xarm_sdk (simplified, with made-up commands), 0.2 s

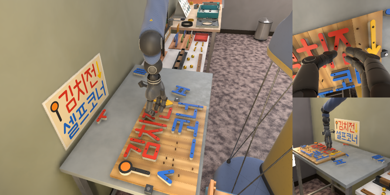R 673 -59 71, -3 -4 -100, -59 -81 5, 23, tips 0 -23 176, 15 22 178, -15 22 178. Base. Camera 685 655 724, 4 -78 -62, -100 0 -5
arm.set_servo_cartesian([673.0, -58.5, 71.5, 177.1, -0.3, -36.2])
arm.set_gripper_position(126)
arm.move_thumb(0.0, -23.1, 176.1)
arm.move_index(15.2, 22.2, 177.7)
arm.move_middle(-15.2, 21.8, 177.5)
base.move(0.0, 0.0, 0.0)

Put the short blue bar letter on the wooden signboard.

arm.set_servo_cartesian([671.9, -117.8, 72.2, 176.5, 0.0, -15.7])
arm.set_gripper_position(125)
arm.move_thumb(0.0, -23.2, 176.1)
arm.move_index(15.2, 22.3, 177.6)
arm.move_middle(-15.2, 21.9, 177.5)
base.move(0.0, -0.1, 0.0)
